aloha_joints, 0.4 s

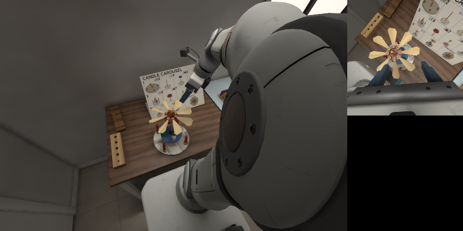R joints 29 -15 127 24 64 96, 371 -80 358, 26 27 -93, 70 -71 -1, 80. Torso joints 522. Base. Camera -5 123 728, 59 -22 -78, -36 -93 0
[0.509, -0.266, 2.219, 0.420, 1.121, 1.681, 0.73, 0.522, 0.000, 0.000, 0.000]

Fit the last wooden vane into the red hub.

done
